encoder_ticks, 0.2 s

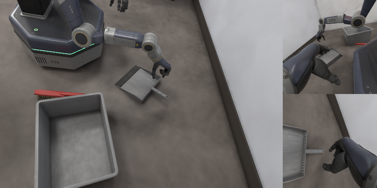R joints 34 35 -28 64 18 -60 -36, 607 -361 206, 2 -32 -95, 94 34 -9, 29, tips 15 16 125, 15 77 125, 6 44 74, -10 40 66, -22 39 60. L joints -11 -2 20 113 63 -99 -43, 321 52 319, -21 -47 -86, -50 80 -32, 96, tips 15 12 123, 21 -106 124, 4 -106 125, -13 -107 122, -28 -104 102. Torso joints 7. Camera 363 -951 921, 16 53 -83, 98 0 19
2434,2448,1728,2774,2255,1368,1642,29,15,16,125,15,77,125,6,44,74,-10,40,66,-22,39,60,1917,2020,2271,3337,2762,923,1554,96,15,12,123,21,-106,124,4,-106,125,-13,-107,122,-28,-104,102,7

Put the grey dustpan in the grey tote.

2429,2445,1703,2740,2270,1407,1556,29,15,15,125,15,77,125,6,44,74,-10,40,67,-21,39,60,1917,2020,2271,3337,2762,923,1554,96,15,12,123,21,-106,124,4,-106,125,-13,-107,122,-28,-104,102,7
